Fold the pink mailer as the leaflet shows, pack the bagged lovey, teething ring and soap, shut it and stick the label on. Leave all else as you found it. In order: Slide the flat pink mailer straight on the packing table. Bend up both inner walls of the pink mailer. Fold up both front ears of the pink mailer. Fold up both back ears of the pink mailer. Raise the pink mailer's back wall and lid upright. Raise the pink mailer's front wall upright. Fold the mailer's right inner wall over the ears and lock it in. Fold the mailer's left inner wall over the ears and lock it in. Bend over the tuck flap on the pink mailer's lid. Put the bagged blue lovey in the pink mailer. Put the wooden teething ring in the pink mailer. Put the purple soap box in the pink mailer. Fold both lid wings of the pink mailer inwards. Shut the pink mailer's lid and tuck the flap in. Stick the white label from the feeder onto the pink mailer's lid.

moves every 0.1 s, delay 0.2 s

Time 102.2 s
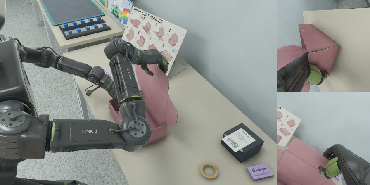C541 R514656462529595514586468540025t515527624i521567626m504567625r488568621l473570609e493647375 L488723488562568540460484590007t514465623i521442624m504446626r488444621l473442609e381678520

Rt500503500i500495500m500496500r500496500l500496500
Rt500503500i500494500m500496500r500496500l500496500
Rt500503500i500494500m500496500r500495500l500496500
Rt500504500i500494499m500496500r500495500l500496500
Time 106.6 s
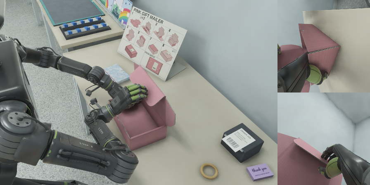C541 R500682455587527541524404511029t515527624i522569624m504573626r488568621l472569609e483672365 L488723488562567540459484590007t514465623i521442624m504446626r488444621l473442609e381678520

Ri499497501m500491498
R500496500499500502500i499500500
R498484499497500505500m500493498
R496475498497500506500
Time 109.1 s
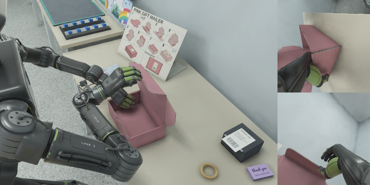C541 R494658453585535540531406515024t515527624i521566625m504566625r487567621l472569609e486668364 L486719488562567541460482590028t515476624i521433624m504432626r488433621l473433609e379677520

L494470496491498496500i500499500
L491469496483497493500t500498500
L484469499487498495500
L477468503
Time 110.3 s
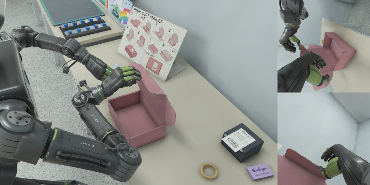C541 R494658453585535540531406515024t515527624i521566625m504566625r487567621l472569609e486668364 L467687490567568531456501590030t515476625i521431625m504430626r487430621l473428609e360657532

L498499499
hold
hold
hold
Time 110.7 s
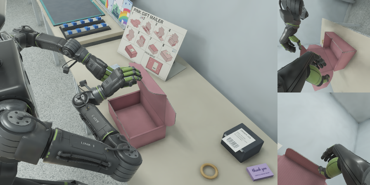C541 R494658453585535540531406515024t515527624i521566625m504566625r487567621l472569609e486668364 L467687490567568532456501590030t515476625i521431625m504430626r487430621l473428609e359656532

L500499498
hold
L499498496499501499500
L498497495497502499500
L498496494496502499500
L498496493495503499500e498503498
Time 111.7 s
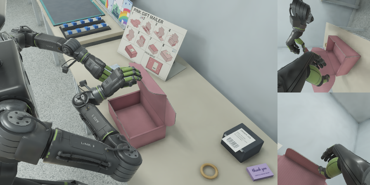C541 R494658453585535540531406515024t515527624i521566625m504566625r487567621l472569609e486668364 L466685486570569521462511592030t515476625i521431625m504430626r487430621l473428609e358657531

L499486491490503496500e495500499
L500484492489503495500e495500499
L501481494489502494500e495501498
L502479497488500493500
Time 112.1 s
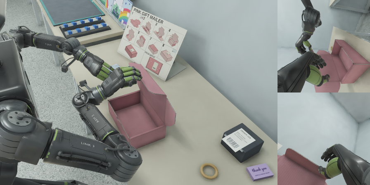C541 R494658453585535540531406515024t515527624i521566625m504566625r487567621l472569609e486668364 L466680482574567508467526591030t515476625i521431625m504430626r487430621l473428609e356657531

L502477499487499493500
L503476503487497492500
L504475507487495492500e493501498
L505474512487494492500e493499499
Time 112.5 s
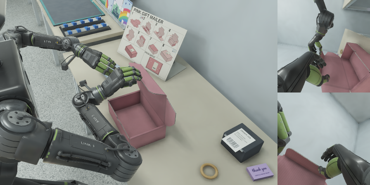C541 R494658453585535540531406515024t515527624i521566625m504566625r487567621l472569609e486668364 L468670481581559496471546584030t515476625i521431625m504430626r487430621l473428609e353657530

L505474517488492492500e493499498
L505477521488489493500e492500497
L505479526488487494500e494500497
L504482530488486496500e493499498
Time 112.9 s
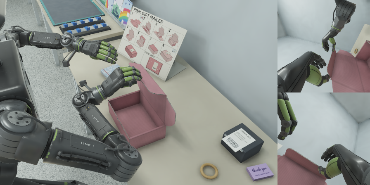C541 R494658453585535540531406515024t515527624i521566625m504566625r487567621l472569609e486668364 L470659488588548495468564570030t515476625i521431625m504430626r487430621l473428609e350656530

L503486533489485498500e494499498
L502490534490485499500e494499498
L500494535490484501500e493498498
L498501537491483504500e493498498
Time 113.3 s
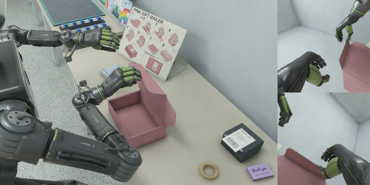C541 R494658453585535540531406515024t515527624i521566625m504566625r487567621l472569609e486668364 L472652503590544507459577549030t515476625i521431625m504430626r487430621l473428609e346655529

L495505537491483507500e492497498
L493509533491485508500e493496498
L492512529492487509500e494496499
L490515525493489511500e494496499
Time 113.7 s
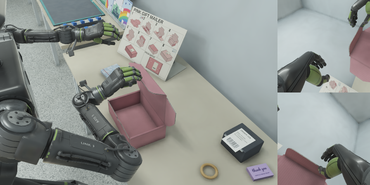C541 R494658453585535540531406515024t515527624i521566625m504566625r487567621l472569609e486668364 L471654520583552521444579526030t515476625i521431625m504430626r487430621l473428609e343654528

L489517520493491512500e494497499
L488517516493492513500e495497499
L486518512493494513500e495495499
L486517507493496513500e495496499
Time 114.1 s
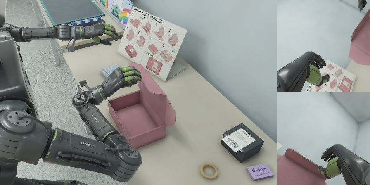C541 R494658453585535540531406515024t515527624i521566625m504566625r487567621l472569609e486668364 L466662531569568526429570508030t515476625i521431625m504430626r487430621l473428609e340652527

L486517503493498512500e496497499
L486515499493500512500e496497499
L486514497493501512500e498495500
L487511495494502510500e497495500
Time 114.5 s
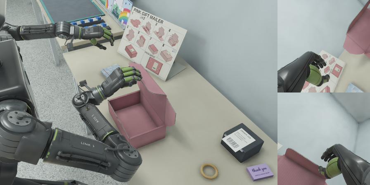C541 R494658453585535540531406515024t515527624i521566625m504566625r487567621l472569609e486668364 L459671534553582520416555497030t515476625i521431625m504430626r487430621l473428609e338651527

L488509493494503509500e497496500
L489507492495503508500e498496500
L490506492495503507500e498496500
L491505492495503506500e498497500
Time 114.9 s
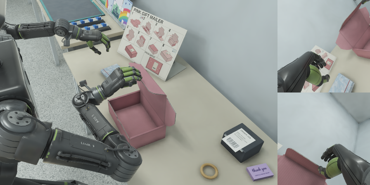C541 R494658453585535540531406515024t515527624i521566625m504566625r487567621l472569609e486668364 L453676532540591510409541496030t515476625i521431625m504430626r487430621l473428609e336650526

L492503493496503505500
L494501493497503504500
L496500494498503502500
L496500496499502502500
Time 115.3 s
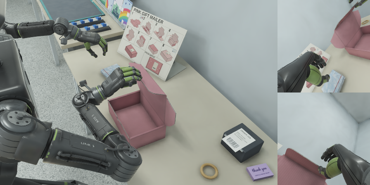C541 R494658453585535540531406515024t515527624i521566625m504566625r487567621l472569609e486668364 L449679529533594503406533498030t515476625i521431625m504430626r487430621l473428609e335648526

L497500497499501501500
hold
hold
hold
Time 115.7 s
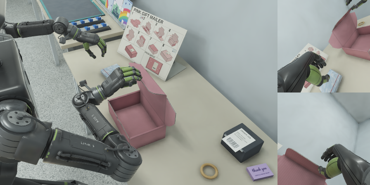C541 R494658453585535540531406515024t515527624i521566625m504566625r487567621l472569609e486668364 L448679528531595500405531500030t515476625i521431625m504430626r487430621l473428609e335648526

hold
hold
L500498498
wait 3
Lt500502500i500496501
Lt500516501i500480500m500490500r500496501l500499500
Lt500537497i500465496m499471498r500482501l498489499
Lt500550487i500453486m500455491r500460495l497472494
Lt499542482i500460483m500454484r500453487l497460485
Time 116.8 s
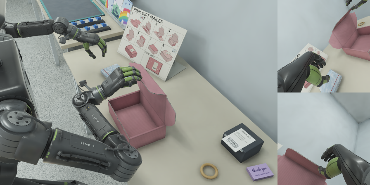C541 R494658453585535540531406515024t515527624i521566625m504566625r487567621l472569609e486668364 L448679528531595500405531500040t515480625i521424626m504428626r487429622l473428609e335648526

Lm500470486r500462484l498466481
Lt500509492i500491493m500485491l500477481
Lt501503496m500495496r500490493
Lr500496497
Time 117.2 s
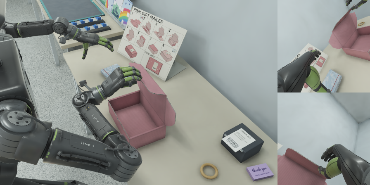C541 R494658453585535540531406515024t515527624i521566625m504566625r487567621l472569609e486668364 L448679528531595500405531500096t514533610i521373610m504375612r487379611l469386595e335648526

R488499488t500497500i500503500m500503500r500503500l500503500e493512494 L502501509500493502500t500496504i500505504m500505504r500505504l502504504
R468499469e478533481 L505505526500480506500t500496505r500505505l502505505
R468501463e473537475 L505505529500475506500i500505504m500505504r500505504l501504504
R488505474500501501500e481522478 L504502518499479504500t500497502i500504503m500504503r500503502e514476511
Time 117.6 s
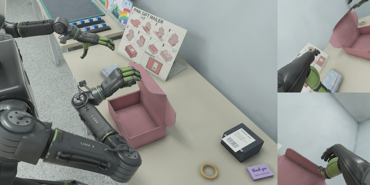C541 R492658451585535540531406515025t515527624i521567625m504567625r487567621l472569609e485670363 L449680530530595501405530496096t515535607i521372608m504371609r487371606l470377586e336647527

R503508486e492508484 L503502509498484503500t500497502e512487507
R507509490500501502500e498501487 L504501508498485502500t500499500i501500500m500501500e512510503
R509511490499501502500 L505502508498485502500t500500501i500500501m500500501e514530500
R518525488497503506500 L510504511497485505500i500499500e527547498
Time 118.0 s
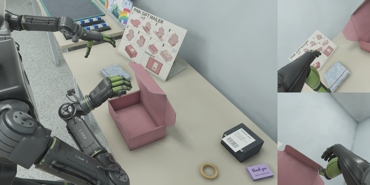C541 R485660440585536539532407515030t515525624i521569625m504569625r487570621l472571609e477681353 L450682539521598507409522465096t515530612i521378613m504377614r487376611l471381590e342637532

R530543484496504511500 L518507514496485508500t500496502i500502501m500501501
R537542478492500515500 L529513517496491509500t500499500i500501501m500501500
R538530473488494517500 L536521521496498510500l500500501
R538519469483487519500e511448441 L527534514497501507500
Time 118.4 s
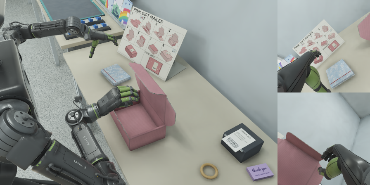C541 R493672435582545534542411517030t515525624i521569625m504569625r487570621l472571609e476680344 L455685544512599505418513444096t515529613i521378614m504377615r487377611l471381590e354655531

R536515467479480520500e507431436 L510545505
R531510466480479519500 L498537500501500500500
R526505466483481517500 L496515499i500500499
R524502466486484516500 L498502500
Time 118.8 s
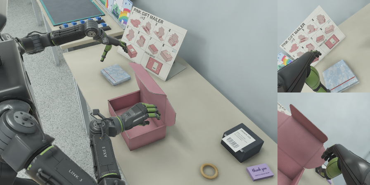C541 R510686422559574532558434547030t515525624i521569625m504569625r487570621l472571609e478659319 L466700550501600500418501443096t515529613i521378614m504378615r487377611l471381591e369666529

R521499461491490513500
R517496455496495511500
R508493448498498510500
R499490444499499508500
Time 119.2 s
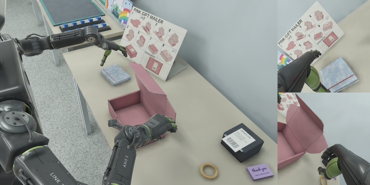C541 R519688406533591525557460572030t515525624i521569625m504569625r487570621l472571609e472639303 L465704550501600501418502443096t515529613i521378613m504378615r487377611l471381591e368667528

R491486441499500506500
R487484442500501504500
R489489463
R495496488
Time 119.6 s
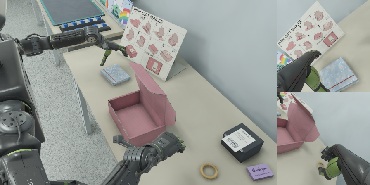C541 R520684382522595523560468573030t515525624i521569625m504569625r487570621l472571609e455629289 L466704550502600501418502443096t515529613i521378613m504378615r487377611l471381591e368667528

hold
R500500502
hold
hold
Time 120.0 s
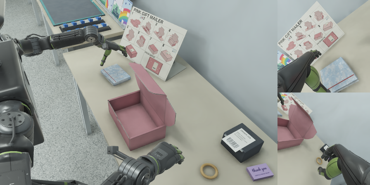C541 R518681372521595524561468573030t515525624i521569625m504569625r487570621l472571609e447626285 L465704550502600501418502443096t515529613i521378613m504378615r487377611l471381591e368667528

hold
R498499499
R498499499 L498499500
hold
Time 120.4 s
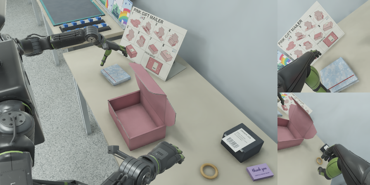C541 R518681372520595524561469573030t515525624i521569625m504569625r487570621l472571609e447626285 L466704550502600501418502443096t515529613i521378613m504378615r487377611l471381591e368667528

hold
hold
L500520499t500501499i500498499m500498499r500499499l500498498
L501539498
L500542497l500499499
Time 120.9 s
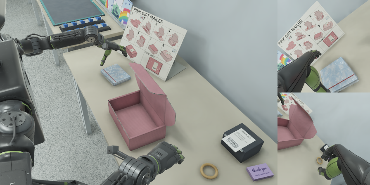C541 R518681372520595524561469573030t515525624i521569625m504569625r487570621l472571609e446626285 L465704550502600501418502443096t515529613i521378613m504378615r487377611l471381591e368667528

L499534499
L499528499
L499521499
L499511500
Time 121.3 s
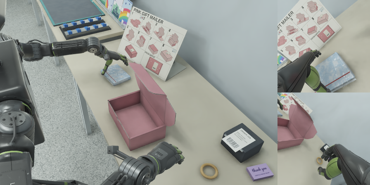C541 R518681372520595523561469573030t515525624i521569625m504569625r487570621l472571609e446626285 L466720550501600501418502443096t515530612i521376613m504376614r487376610l471380589e368673524

hold
hold
hold
hold
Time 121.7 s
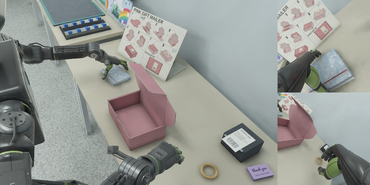C541 R518681372520595524561469573030t515525624i521569625m504569625r487570621l472571609e446626285 L466727550502600501418502443096t515530612i521376613m504376614r487376610l471380589e369675522

hold
L500499500
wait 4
L499499500
L499500500
L499501500
hold
L499500500
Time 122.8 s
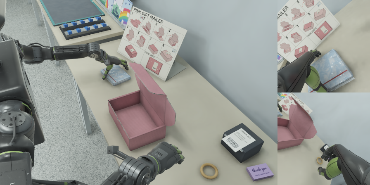C541 R518681372520595524561469573030t515525624i521569625m504569625r487570621l472571609e447626285 L466727550502600501418502443096t515530612i521376613m504376614r487376610l471380589e369675522

L499500500
hold
hold
hold
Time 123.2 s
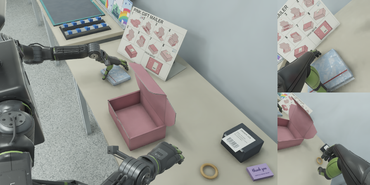C541 R518681372520595524561469573030t515525624i521569625m504569625r487570621l472571609e447626285 L466727550502600501418502443096t515530612i521376613m504376614r487376610l471380589e369676522

Lt500494504i500512508m500512508r500511508l501511510
Lt500490507i500512509
Lt500491506i500513508m500513508r500511508l501512509
Lt501494504i500513507m500512505r500512505l500510506
Lt501502499i500504502m500500499r500507504l500504503
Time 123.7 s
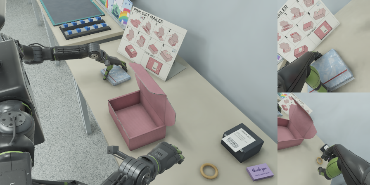C541 R518681372520595524561469573030t515525624i521569625m504569625r487570621l472571609e447626285 L466727550502600501418502443096t515523617i521386620m504387621r487385617l472390598e369676522

Lt500501498i500504501m500497498
Lt499493502i500505501m500499499r500499500
Lt500490504i500509503m500503501r500501500
Lt500492503
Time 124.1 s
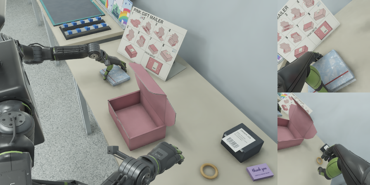C541 R518681372520595524561469573030t515525624i521569625m504569625r487570621l472571609e447626285 L466727550502600502418502443096t515523617i521391622m504389622r487393622l472396602e369676522

Lt500491503i499512505m500505502r500503501l500502501
L499499500i499514505m500505502r500504501l500503502
L499498500i499516505
L499495500i499514505r500504501
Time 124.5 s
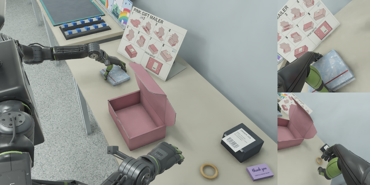C541 R518681372520595524561469573030t515525624i521569625m504569625r487570621l472571609e447626285 L466727550502600501418502443096t515517620i521389622m504393624r487393621l472397603e369676522

L499491500t499492502
L500484500
L499477500i500514504
L499472500
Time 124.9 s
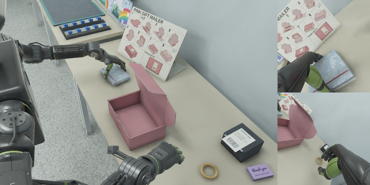C541 R518681372520595524561469573030t515525624i521569625m504569625r487570621l472571609e447626285 L466724550502600501418502443096t516518620i521391623m504395625r487395622l472399604e369675523

L500470500t497492501m500502500
L500476500
L499488499
hold
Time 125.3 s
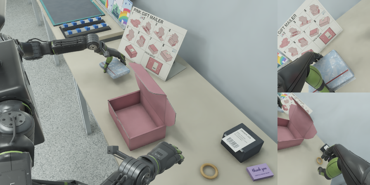C541 R518681372520595524561469573030t515525624i521569625m504569625r487570621l472571609e446626285 L466713550502600501418502443096t516518619i521392623m504394625r487395622l472399604e369671525

L499499500
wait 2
L495480496500504500500
L492465490500508500500
L492472473500507500500t498493502r501504501
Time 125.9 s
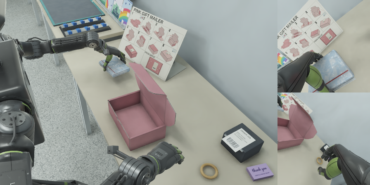C541 R518681372520595524561469573030t515525624i521569625m504569625r487570621l472571609e446626285 L466711549501600501417502444096t515518619i521392623m504394625r487395622l472399604e369670526

L495488453500505500500
L500496436500504500500
L506498427499503500500
L512499427499502500500
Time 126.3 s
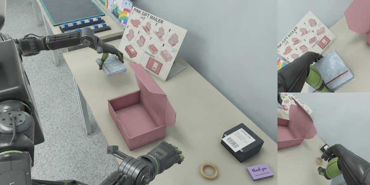C541 R517681372520595524561469573030t515525624i521569625m504569625r487570621l472571609e446626285 L463701535502600502412502452096t515518619i521393623m504395625r488395622l472399604e365667527

L518499432500502500500
L522499438500502500500
L525499443499502500500e546518477
L526499446t499493502r499504501e546514475
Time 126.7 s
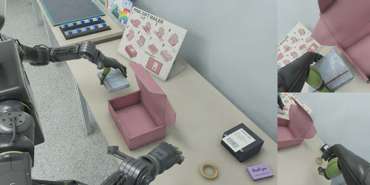C541 R518681372520595523561469573030t515525624i521569625m504569625r487570621l472571609e447626285 L469701503502600502411502455096t515518619i521393623m504395625r488395622l472399604e376677521

L527500447499501500500e545512471
L529501447
L531501447500502500500
L533501448
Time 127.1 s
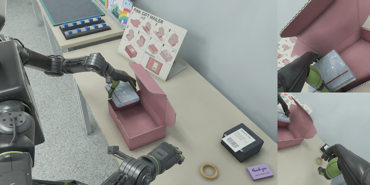C541 R518681372520595524561469573030t515525624i521569625m504569625r487570621l472571609e447626285 L482701479501600501410502457096t515519619i521393623m504395625r487395622l472399604e396684509

L532501453
L520500471
hold
L498499502499500499500
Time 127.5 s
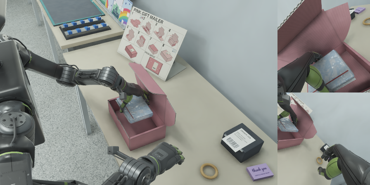C541 R518681372520595524561469573030t515525624i521569625m504569625r487570621l472571609e446626285 L496702457501600501409501458096t515519619i521393623m504395625r487395622l472399604e415685492

hold
L498502501t499494501m500501500r501504501
L498515501500500499500
R499500500500500501500 L496529502e487508503
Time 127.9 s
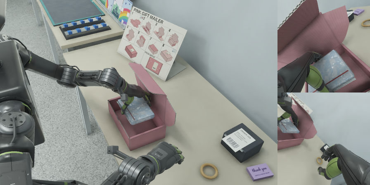C541 R518681372520595524561469573030t515525624i521569625m504569625r487570621l472571609e446626285 L496702457502600501409502458096t515519619i521393623m504395625r487395622l472399604e416685490

L496537502
R498498501 L497537501
L498531500
L499523500
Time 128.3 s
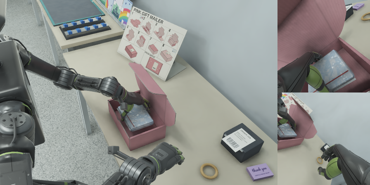C541 R518681372519595524561469573030t515525624i521569625m504569625r487570621l472571609e447626285 L496716457502600501409502458096t515519619i521393624m504395624r488396622l472399604e412688491

L499516500
L498512500
hold
L498502501
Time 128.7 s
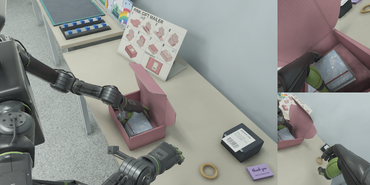C541 R518681372519595524561469573030t515525624i521569625m504569625r487570621l472571609e446626285 L496726457502600501409502458096t515519619i521393624m504395624r488396622l472399604e408692489

hold
hold
L499499501500500500500
hold
hold
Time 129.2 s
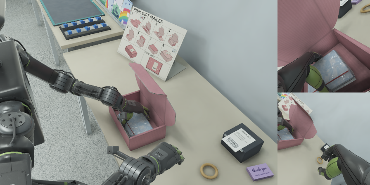C541 R517681372520595524561469573030t515525624i521569625m504569625r487570621l472571609e447626285 L496726457504600501409504458096t515519618i521393624m504395624r488396622l472399604e407692489

hold
L499499500500500500500
hold
Lr499504501
hold
Lt501495502i500508503r499503501
Lt500499501i500502501r500501500
Lt500501499i500499499m500499500r501499500l500499499
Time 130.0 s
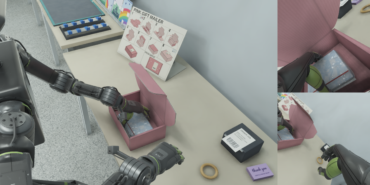C541 R518681372519595524561469573030t515525624i521569625m504569625r487570621l472571609e447626285 L496726457504600501409504458096t516519619i521392623m504395624r487396622l472399604e407692489

Lt500503498i500495497m500496499r501496499l500497499
Lt501504498i500497498m500495499r500495498l500496498
Lt500503499i500497498m500496499r500496498
Lt497502499i500497497
Lt496500499i501496496
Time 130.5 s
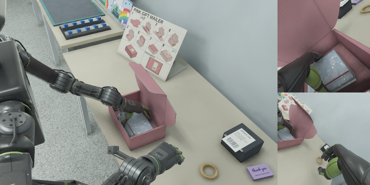C541 R518681372519595524561469573030t515525624i521569625m504569625r487570621l472571609e447626285 L496726457504600501409504458096t517523617i521389622m504391624r488392621l472397603e407692489

Lt496500500i501495496
Lt501500500i500498498
Li500501500
L499497501t502498501i500499500m500493496r500494496l500494496
